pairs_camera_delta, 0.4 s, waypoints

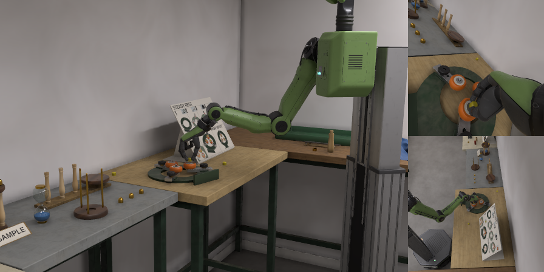R -61 91 2046, 0 98 18, -100 -2 7, 10, tips 15 33 124, 24 57 125, 6 58 125, -10 43 56. Base. Camera 537, 1 -98 -18

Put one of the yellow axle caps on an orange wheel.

position x=+1 y=+8 z=+1 rotation rx=+0.0 ry=-0.5 rz=-0.1 grip=-10 thumb thumb_x=+2 thumb_y=+14 thumb_z=-4 index index_x=-1 index_y=-6 index_z=-2 middle middle_x=+0 middle_y=-7 middle_z=-3 ring ring_x=+0 ring_y=+0 ring_z=+0 | base forward=+0 left=+0 turn_left=+0.0
